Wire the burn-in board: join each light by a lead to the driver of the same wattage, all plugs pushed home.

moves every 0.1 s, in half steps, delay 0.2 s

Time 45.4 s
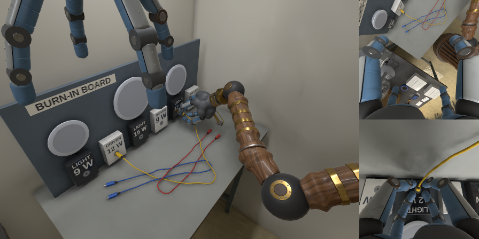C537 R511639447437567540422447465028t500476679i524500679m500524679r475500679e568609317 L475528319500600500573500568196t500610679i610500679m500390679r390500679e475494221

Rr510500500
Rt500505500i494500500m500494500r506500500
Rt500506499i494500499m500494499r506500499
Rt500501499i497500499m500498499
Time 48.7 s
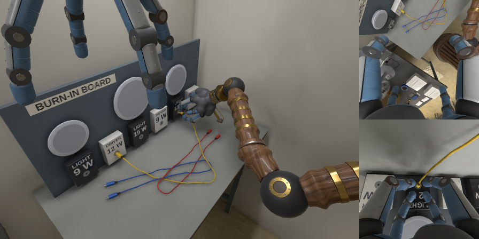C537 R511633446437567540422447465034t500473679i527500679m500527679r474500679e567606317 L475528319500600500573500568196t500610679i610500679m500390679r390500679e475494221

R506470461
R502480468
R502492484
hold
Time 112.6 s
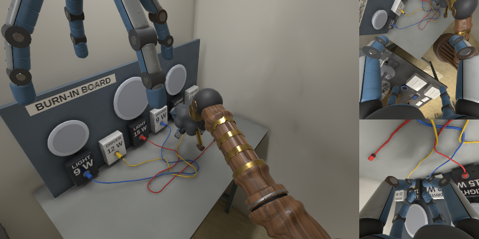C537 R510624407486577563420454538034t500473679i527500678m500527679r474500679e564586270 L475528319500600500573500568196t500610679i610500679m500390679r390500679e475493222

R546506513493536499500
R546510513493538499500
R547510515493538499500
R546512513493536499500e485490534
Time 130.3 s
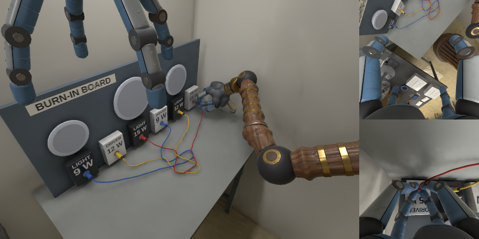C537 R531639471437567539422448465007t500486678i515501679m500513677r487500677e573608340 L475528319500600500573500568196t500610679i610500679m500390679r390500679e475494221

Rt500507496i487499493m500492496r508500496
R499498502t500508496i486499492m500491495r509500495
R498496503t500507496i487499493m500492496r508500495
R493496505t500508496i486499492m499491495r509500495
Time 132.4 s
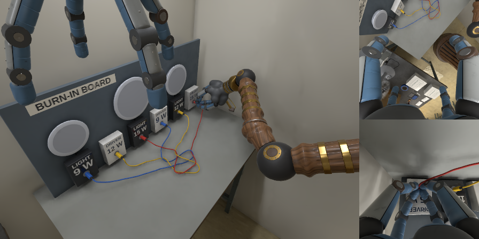C537 R530638473438568539422448466005t500485679i515499679m503510675r491498675e572606343 L475528319500600500573500568196t500610679i610500679m500390679r390500679e475494222

hold
R483502509
R483500509
R483498509
R483496509
R487496507
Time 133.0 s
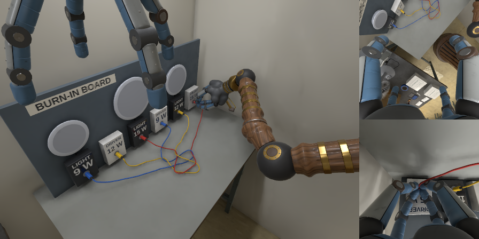C537 R529638473438568539422448466005t500485679i515500679m502510675r491498675e572606343 L475528319500600500573500568196t500610679i610500679m500390679r390500679e475494222

hold
R489494507
hold
hold
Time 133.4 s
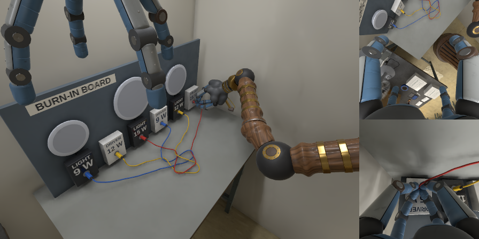C537 R529638473438568539422448466005t500486679i515500679m502510675r491498675e572605343 L475528319500600500573500568196t500610679i610500679m500390679r390500679e475494222

R493496502t500509495i485500492m498494496r505502497
R498496499t500507496i489500494m498497498r502502499
R500496500t500497498i500500497m498507501r492502502
R500496500t500497500i502499499m498507503r492502503
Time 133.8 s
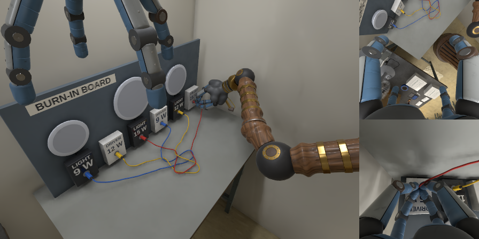C537 R529637472438568539422448466005t500486679i515501679m502510675r491498675e572606342 L475528319500600500573500568196t500610679i610500679m500390679r390500679e475494221

R503494500t500491500i509499500m499512503r487502503
R506492499t500488501i513499501m500512503r487501503
R508490496
R509484495t500496501i505500501r495500501
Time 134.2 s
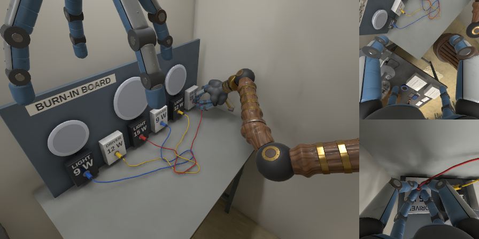C537 R529637472437567539422448465025t500477678i522500678m500521678r478500678e572606342 L475528319500600500573500568196t500610679i610500679m500390679r390500679e475494221

R512476492m500502500
R514468488t500501500i499500500e491486498
R521462483e490486497
R526460480e494492495
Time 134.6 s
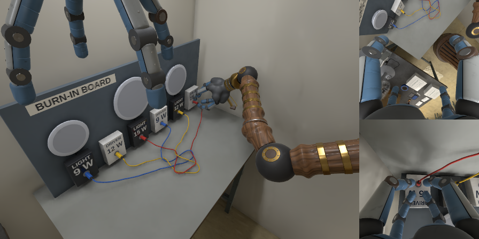C537 R531632471437567540422448465034t500472679i528500679m500526679r473500679e571605341 L475528319500600500573500568196t500610679i610500679m500390679r390500679e475494221

R525468482e495496496
R524476483e497496498
R532472477e497498495
R542458467e495496491
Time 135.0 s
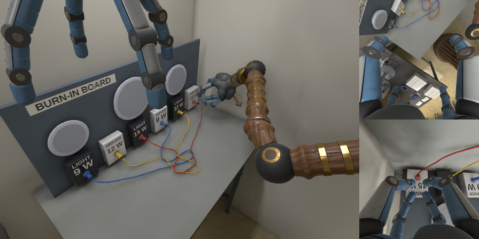C537 R536625466437567540422448465034t500473679i527500679m500526679r473500679e569604338 L475528319500600500573500568196t500610679i610500679m500390679r390500679e475494221

R548450462e495496491
R552448460e495494493
R552450460e495494496
R544454464e496492499
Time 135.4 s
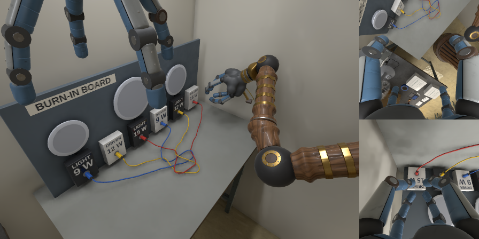C537 R546615458437567540422448465034t500473679i527500679m500526679r473500679e568603335 L475528319500600500573500568196t500610679i610500679m500390679r390500679e475494221

R534466473e496492502
R522478485
R512490494
R505496497
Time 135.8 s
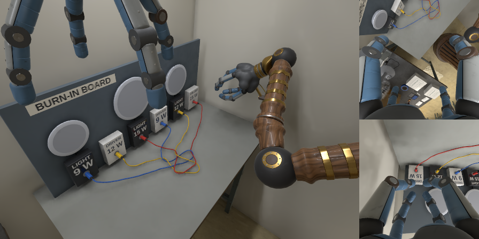C537 R553608452437567540422448465034t500473679i527500679m500526679r473500679e567602334 L475528319500600500573500568196t500610679i610500679m500390679r390500679e475494221

hold
hold
R492500494
R480504484
R461506466e494506457
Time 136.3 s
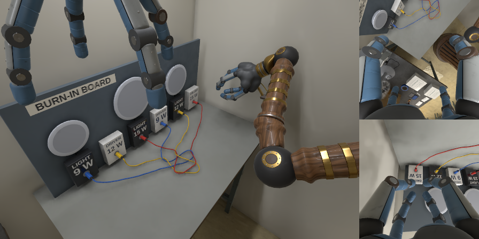C537 R553607452437567539422448465034t500473679i527500679m500526679r473500679e567602334 L475528319500600500573500568196t500610679i610500679m500390679r390500679e475494221

R443508449e493508438
R429510441e495510427
R423514436e498512422
R421514435e501512422
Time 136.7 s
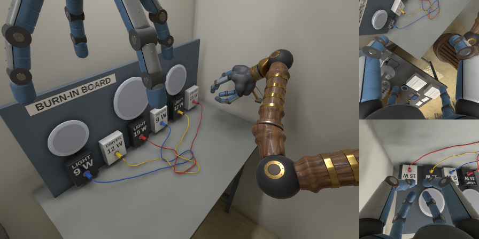C537 R542609443437567539422448465034t500473679i527500679m500526679r473500679e566604321 L475528319500600500573500568196t500610679i610500679m500390679r390500679e475494221

R423514433e505510427
R423514433e506508431
R421514435e507504434
R420512434e507502439
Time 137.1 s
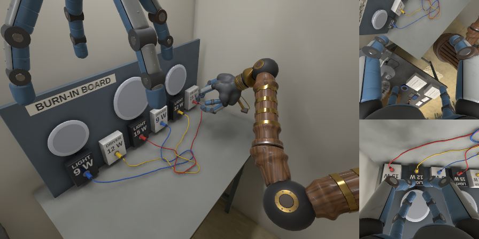C537 R524612429437567539422448465034t500473679i527500679m500526679r473500679e567607304 L475528319500600500573500568196t500610679i610500679m500390679r390500679e475494222

R420512434e508502442
R421512435e510500446
R421512435e509498451
R421512435e508496455
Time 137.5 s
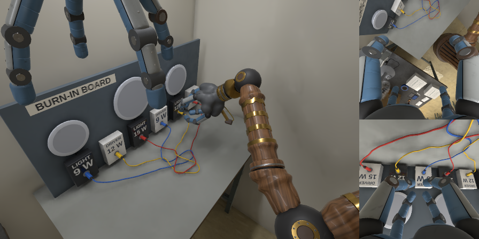C537 R506616414437567539422448465034t500473679i527500679m500526679r473500679e569607290 L475528319500600500573500568196t500610679i610500679m500390679r390500679e475494222

R423512433e507494459
R423512433e506492464
R420512434e505490468
R420512434e502488471
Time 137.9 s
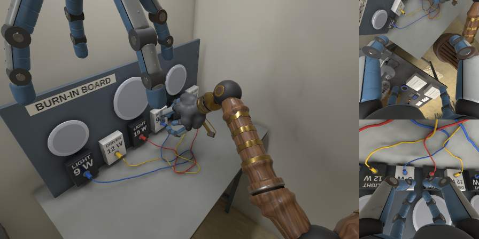C537 R488619400437567539422448465034t500473679i527500679m500526679r473500679e570606280 L475528319500600500573500568196t500610679i610500679m500390679r390500679e475494222

R421512435e500488477
R423512433e498486480
R425512437e497484485
R430516444e495486491
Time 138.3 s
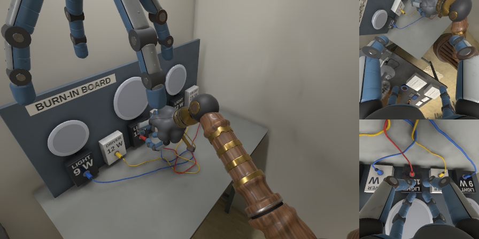C537 R470622385437567539422448465034t500473679i527500679m500526679r473500679e571603274 L475528319500600500573500568196t500610679i610500679m500390679r390500679e475493222

R439522454e493490499
R457530474e495498509
R472538493e498504516
R483540505
